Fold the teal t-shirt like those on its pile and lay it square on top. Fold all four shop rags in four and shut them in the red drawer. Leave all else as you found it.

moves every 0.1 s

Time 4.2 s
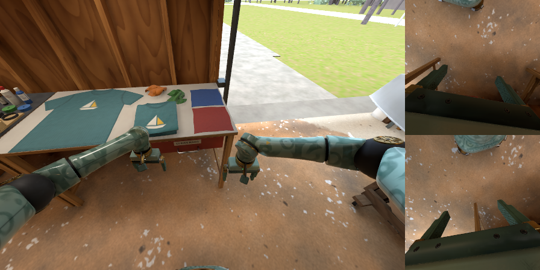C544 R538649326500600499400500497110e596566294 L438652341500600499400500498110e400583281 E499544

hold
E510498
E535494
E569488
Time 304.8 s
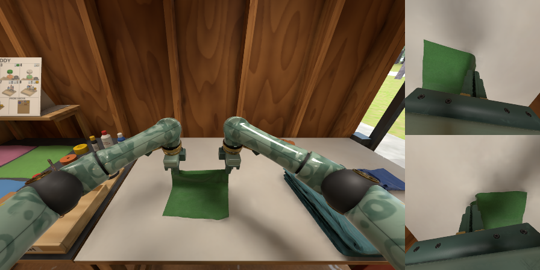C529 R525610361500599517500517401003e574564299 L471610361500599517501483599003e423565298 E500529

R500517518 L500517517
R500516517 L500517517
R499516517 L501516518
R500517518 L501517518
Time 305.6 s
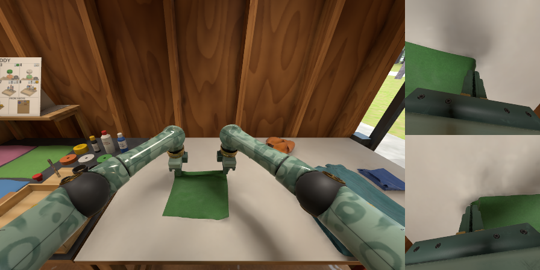C529 R525621372500598518500518402003e561567300 L471621372500599517500483599003e436568299 E500529

hold
hold
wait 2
R500499500
L499500500
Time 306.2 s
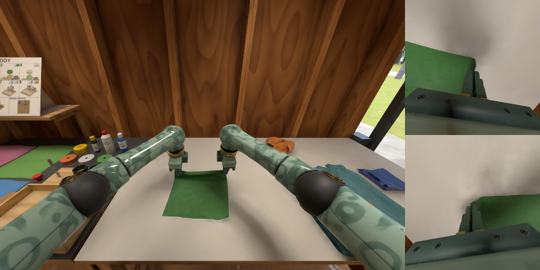C529 R525621372500598518500518402003e561567300 L471621372500598517500483598003e436567299 E500529

hold
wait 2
E500502
E500516
E500539
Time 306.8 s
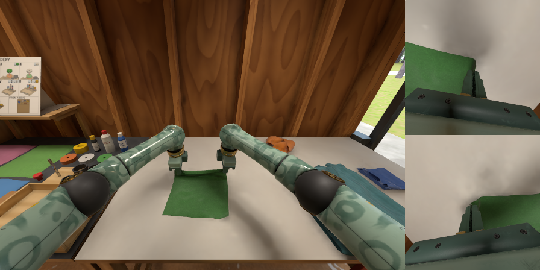C529 R525621373500598518500518402003e561566300 L471621373500598517500483598003e436567299 E500529

E500557
E500556
hold
hold
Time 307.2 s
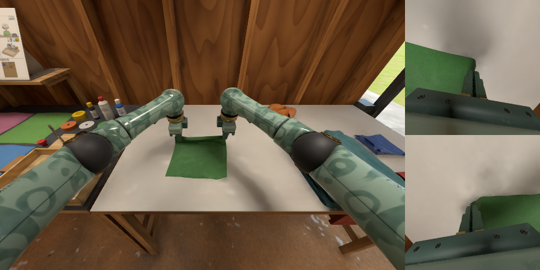C541 R525616373500598518500518402003e561561301 L471616373500598517500483598003e436562300 E500542

hold
hold
hold
hold
hold
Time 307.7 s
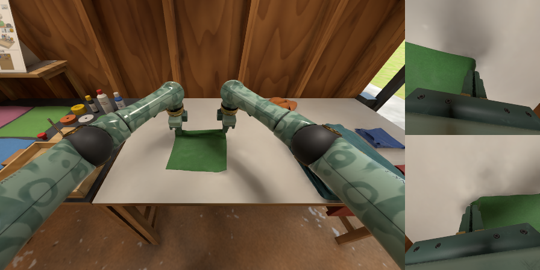C543 R525615374500598518500518402003e561561301 L471615374500598517500483598003e436562301 E500543

R499493495501501500500 L499492496502501500500
R498486490502502500500 L498486493503502500500
R497482486503503500500 L497482491503502500500
R498483486503503500500 L498483491503502500500
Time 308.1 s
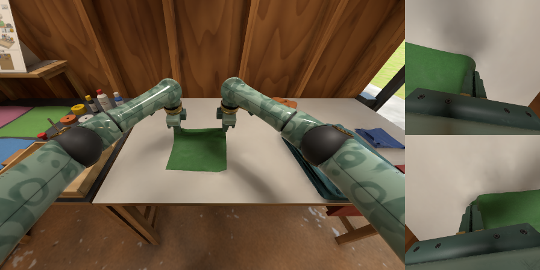C543 R524610370500598522497522402003e566561301 L470610371500598521503479598003e430562300 E500543

R498484487502502500500 L498483492503502500500
R498484487503502500500 L497484491503502500500
R497488484504501499500 L497488487504502499500
R498493481505501499500 L498494482505501499500
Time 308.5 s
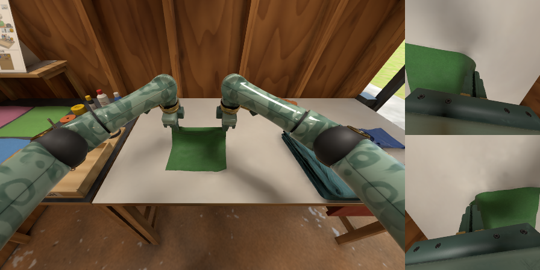C543 R523605364502596527495527404003e573561300 L469605367502596527505473596003e422562299 E500543

R497497480506500500500 L498497479506500500500
R497497479506500500500 L498497479506500500500
R498497479506500500500 L498496479506500499500
R498498480506500500500 L497497479506500499500
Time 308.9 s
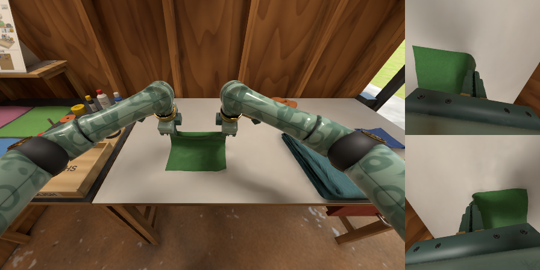C543 R522603355502593536495536407003e581562297 L468603358502593536505464593003e412564295 E500543

R498503479506500499500 L497502479507500500500
R498507478507500499500 L498508478507500500500
R498510478508500500500 L498511477507500499500
R498511478508500500500 L498510477508500499500
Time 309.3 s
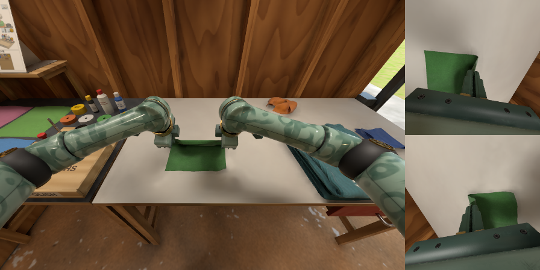C543 R521607346502589546495546411003e586566295 L467607349502589546505454589003e404568290 E500543

R498510478508500499500 L498510478508500499500
R498511478507501499500 L498510478507500500500
R498513482506500499500 L499513482506500500500
R499516487505500499500 L499515486506500500500
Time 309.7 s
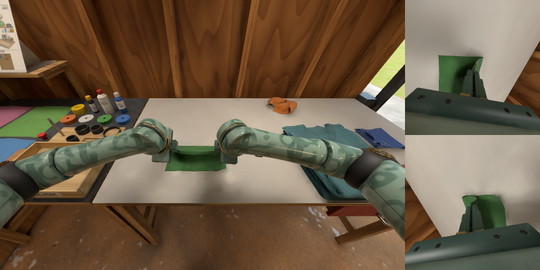C543 R521611339503584553495554416003e589570292 L467611342503584554505446584003e399573285 E500543

R500517489505500500500 L499517489505500499500
R499517489505500500500 L499517489504500499500
R499517489505500500500 L499516489504500500500
R499515490505500500500 L499515489505500500500
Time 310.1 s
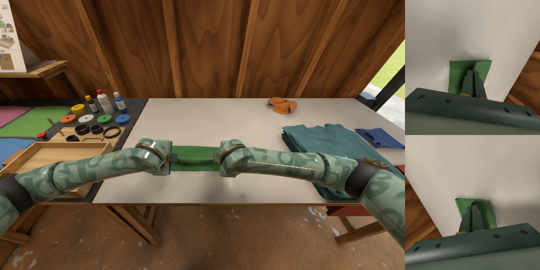C543 R520619334503580560495560420003e590576289 L466619337503580560504440580003e397578281 E500543

R500510493 L500509493
L501503497
hold
hold
hold
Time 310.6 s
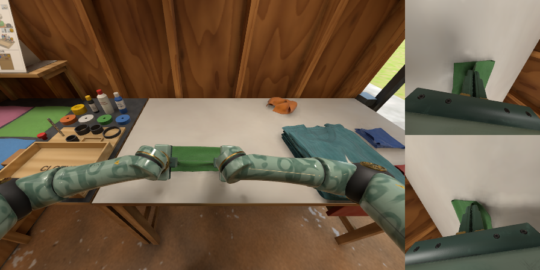C543 R520621333503579561496561421003e590578288 L466621336503579561504438579003e396580279 E500543

hold
R500500499501499500500 L500500497501499500500
R500501499502498499500 L499501495502498500500
R500502499503498499500 L500502494503498500500
R500502499503498500500 L500502495503498500500
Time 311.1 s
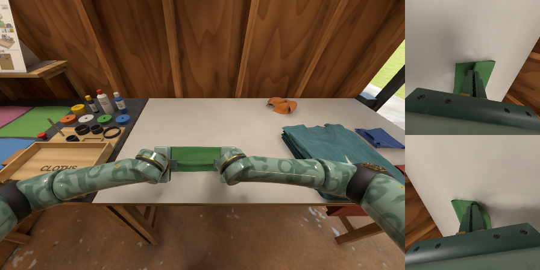C543 R520621333502578563498563423003e590578288 L466621334502577563502437577003e396581278 E500543

hold
L500500498
hold
hold
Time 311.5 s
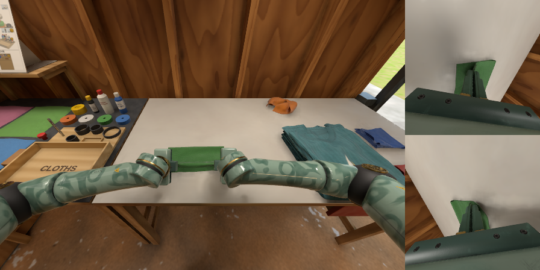C543 R520622333501577564498564423003e591579287 L466622334501576564502436576003e396582278 E500543

hold
hold
R500500499 L500500500
hold
R501500500 L500500500
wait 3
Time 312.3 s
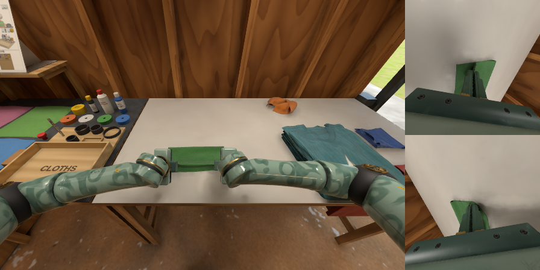C543 R520622333501577564498564423003e591579287 L466622334501576564502436576003e396582278 E500543

R500498497497500500511 L500498497497500500511
R500497494494500500525 L500497495494500500524
R499496493493500500500 L500496494493500500500
R499496493493500500500 L500496493493500500500
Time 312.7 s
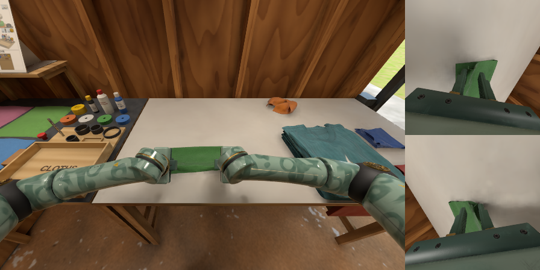C543 R520621331501581558498558419028e591577288 L466621332502581558502442581027e396581279 E500543

R500496490493500500500 L500496490492500501500
R500498487492500500500 L500498487492500501500
R501499485492500500500 L499499485492500500500
R500499484492500500500 L499499484492500500500
